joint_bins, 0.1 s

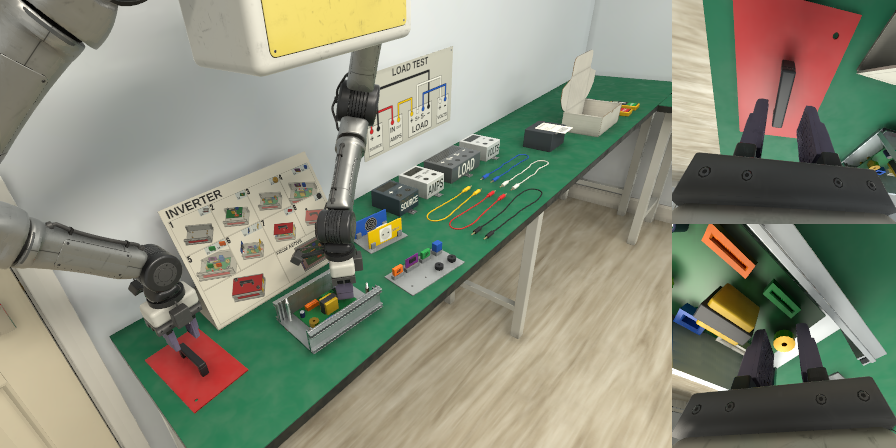R joints 27 12 -131 86 15 -60 -109, 53 -62 40, 0 0 -100, 79 -62 0, 28. L joints 24 50 -103 99 19 -47 -91, 164 285 81, -1 0 -100, 7 -100 0, 34. Torso joints 682. Base. Camera -550 444 694, 66 -55 -52, -68 -72 -10

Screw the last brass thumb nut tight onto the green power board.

127 129 129 128 128 128 98 40 128 128 128 128 128 128 128 91 128 128 128 128
